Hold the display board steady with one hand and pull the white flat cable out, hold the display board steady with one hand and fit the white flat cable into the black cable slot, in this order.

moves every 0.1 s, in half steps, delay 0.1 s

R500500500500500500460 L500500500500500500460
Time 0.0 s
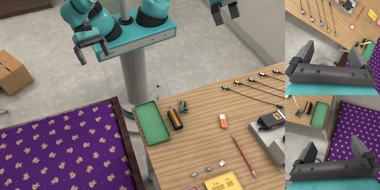C551 R446652415536568436423483439094 L578641453531575442424483437094

R511504495501494502460 L492506494501504497460
R527508485502486506460 L478516484505508490462
R546514473505476509460 L461530468507516481500
R568522462509468510460 L446540454509524474500
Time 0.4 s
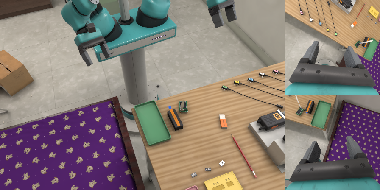C551 R452653412539571441430481431064 L573645449533575442419491442063

R586530453512464505460 L432550442508528470500
R599534447513464500463 L421560434505532467500
R601536448514470498500 L420564430499534471500
R602540445517476495500 L419566427494534475500
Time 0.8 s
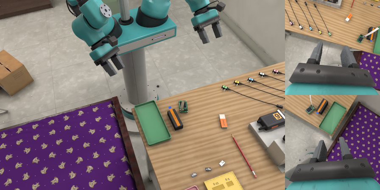C551 R473661401550577460450487414028 L557657435535569437408512463052

R599540448517478493500 L422566430488532481500
R601546448512474492500 L420572424483534486500
R600552452506470494500 L425574425479532494500
R597562455503468495500 L429576426478530503500
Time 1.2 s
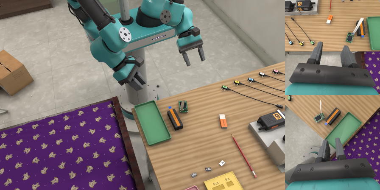C551 R494672391559577478467498406018 L541672419525558422403520484052

R591570462503466495500 L437580425476528511500
R571568474502468493500 L453572435475524520500
R555564483502472493500 L468564445478520524500
R535550491501478496500 L484548461484514522500
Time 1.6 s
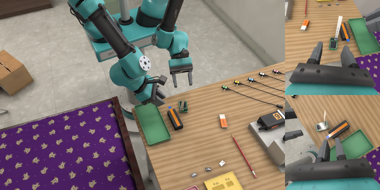C551 R510687385566575494491500400018 L529688404503545411400506500052

R518532497499484496500 L495528478490506514500
R508514500 L501512491
L504502499499500503500
R500500500 L504500501
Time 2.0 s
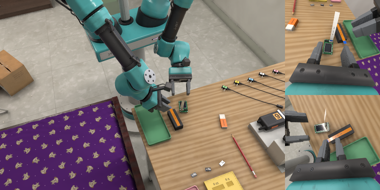C551 R513691384567574499498500400018 L528692401498541409400500503052

hold
R509506503 L505508494499500498496
R526514511 L511520482
R538520515 L511532476500498500500
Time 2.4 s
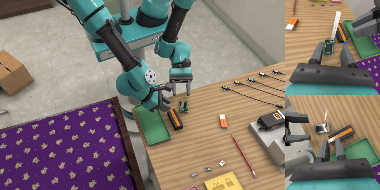C551 R515693385567574499498500400018 L529694400498541409400500503048

R541520517 L507536477
R531516513 L504528484
R517508507 L502514493
hold
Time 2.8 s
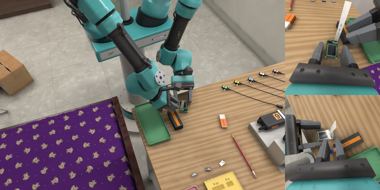C551 R522696388567574498498500400018 L530700396498541409400500502048

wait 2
L500500500500500500493
L500500500500500500460
L500500500500500500460
L500500500500500500461
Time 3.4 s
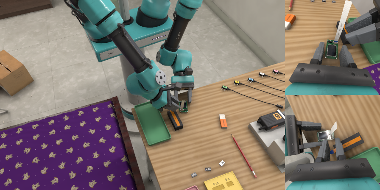C551 R522696388567574498498500400018 L530700396498541409400500502035

hold
hold
L500506500
L500510500
hold
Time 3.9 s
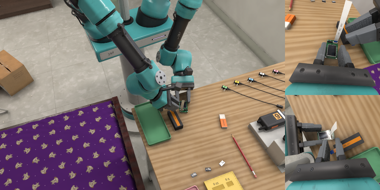C551 R522696388567574498498500400018 L530700396498540408400500502034

hold
R510500499
R521502500
R529506499
R533508498
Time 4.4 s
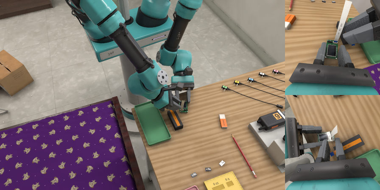C551 R525697388567574498498500400018 L530700396498540408400500502034

R533510498
R527514498500500500494
R517514501
R510510505500500500495
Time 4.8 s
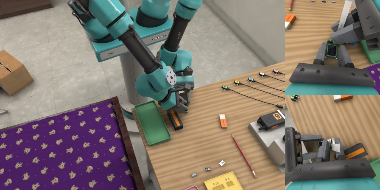C551 R531699388567574499498500400012 L530700396498540408400500502034

R506506505
R503504503
hold
R501500502
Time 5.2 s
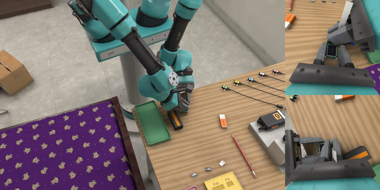C551 R532701389567574499498500400008 L530700396498540408400500502034

R501500502500500500492
R500500500
hold
hold
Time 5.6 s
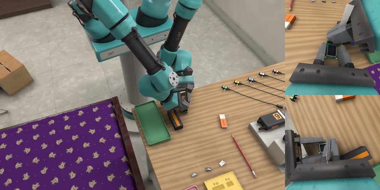C551 R532701389567574499498500400000 L530700396498540408400500502034

hold
hold
R500498500
R500496500
R500494500
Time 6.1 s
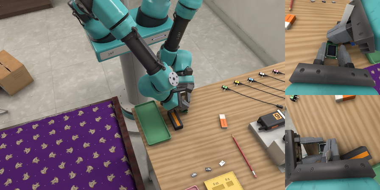C551 R532700389567574499498500400000 L530700396498540408400500502034

R500492500
R500490500
R500492500
R500494500
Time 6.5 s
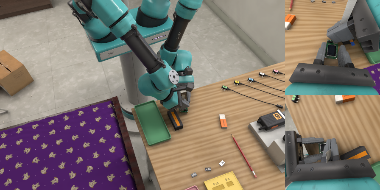C551 R532699389567574498498500400000 L530700396498540408400500502034

hold
R500498500
hold
hold
R504498499
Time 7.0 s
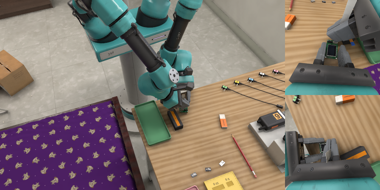C551 R532698389567574499498500400000 L530700396498540408400500502034

R510498499
R516500499
R516502499
R513504500
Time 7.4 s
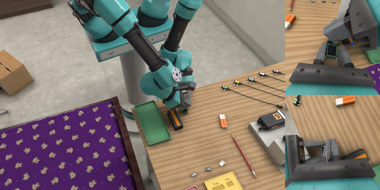C551 R535698389567574499498500400000 L530700396498540408400500502034

R508506500
hold
R502502499
hold
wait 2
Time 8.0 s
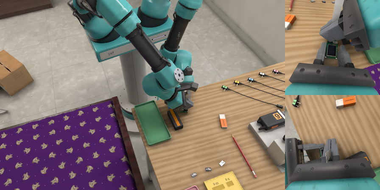C551 R536699389567574498498500400000 L530700396498540408400500502034

R500502500
R500504500
R500506500
R500506500
R500506500
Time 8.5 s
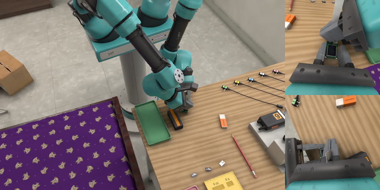C551 R536699389567574498498500400000 L530700396498540408400500502034

R502506499
R502508499
R500508500
R500508500
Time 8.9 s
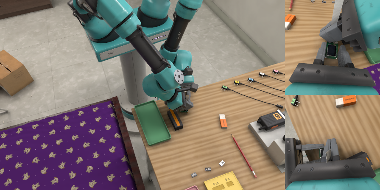C551 R536700389567574498498500400000 L530700396498540408400500502034

R500508500
R500508500
R500508500
hold
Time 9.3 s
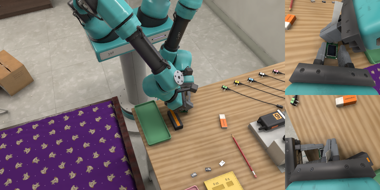C551 R536701389567574498498500400000 L530700396498540408400500502034

hold
R500502500
R500500500
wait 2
R500500500500500500510
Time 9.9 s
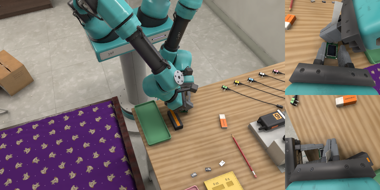C551 R536701389567574498498500400000 L530700396498540408400500502034

R500500500500500500509
hold
hold
R499498498500500500505 L500508500
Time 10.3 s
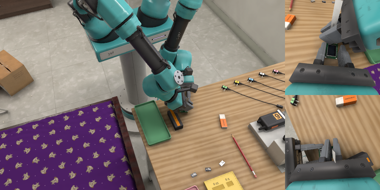C551 R536701389567574498498500400008 L530700396498540408400500502034

R497498497 L500502500
R490496495500500500506 L500500500502500499516
R484492495
R474488496
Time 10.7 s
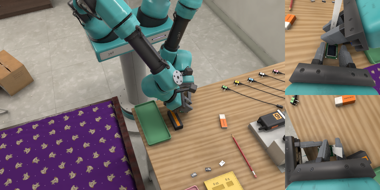C551 R534699388567574498498500400018 L530700396498540409400500502048

R460484500 L500498500
R448478501500500500508 L499492504
R438470502 L499484511
R434464502500500500514 L500468521
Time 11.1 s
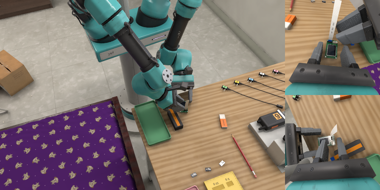C551 R524695388567574498497500400026 L530698397498541409400500502050

R434460502 L500450535
R436456503 L501440550
R442452503 L501436556
R455456503 L501442552
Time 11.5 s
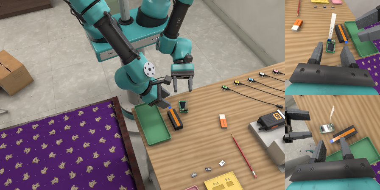C551 R510685388567574498497500400040 L531686407498541409400500502050

R471468501 L500456540
R485482500 L499476523
L501490510
hold
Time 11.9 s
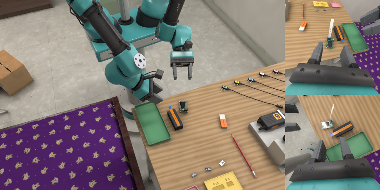C551 R506680388567574498497500400040 L530680413498541409400500502050

R500500500
hold
hold
hold
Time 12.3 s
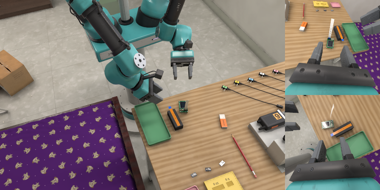C551 R505680388567574498498500400040 L531680413498541409400500502050

hold
hold
hold
hold
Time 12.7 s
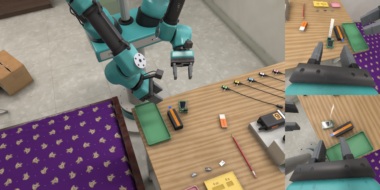C551 R506680389567574498498500400040 L531680413498541409400500502050

done
